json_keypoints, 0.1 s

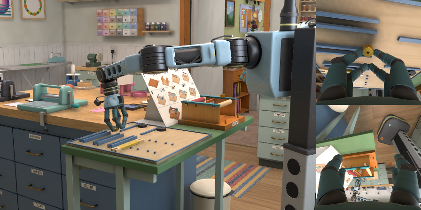R 521 -260 189, -15 46 -88, -95 -30 0, 112, tips 19 -66 131, 19 66 131, -19 66 131, -19 -66 131. L 436 525 51, -20 -13 -97, 58 -82 -1, 20, tips 18 17 132, 19 -18 132, -19 -6 129, -19 7 128. Base. Camera -1029 1111 435, 87 -46 -18, -46 -89 0
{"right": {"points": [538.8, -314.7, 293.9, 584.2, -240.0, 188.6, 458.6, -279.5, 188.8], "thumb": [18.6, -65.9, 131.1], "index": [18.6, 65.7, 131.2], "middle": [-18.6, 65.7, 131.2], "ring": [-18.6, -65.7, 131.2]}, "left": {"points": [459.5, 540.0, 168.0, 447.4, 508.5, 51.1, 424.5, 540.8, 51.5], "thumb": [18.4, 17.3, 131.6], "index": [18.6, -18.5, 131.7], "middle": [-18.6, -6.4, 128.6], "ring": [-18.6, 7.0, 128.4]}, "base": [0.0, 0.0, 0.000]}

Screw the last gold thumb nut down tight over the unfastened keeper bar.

{"right": {"points": [538.8, -315.2, 293.8, 584.2, -240.4, 188.6, 458.6, -279.9, 188.7], "thumb": [18.6, -65.8, 131.2]}, "left": {"points": [454.2, 480.1, 189.4, 446.1, 454.3, 71.8, 427.8, 470.2, 72.1], "thumb": [18.4, 4.8, 127.1], "index": [18.6, 0.0, 124.7], "middle": [-18.6, 0.7, 125.0], "ring": [-18.6, 0.0, 124.9]}, "base": [-0.1, 0.0, 0.000]}
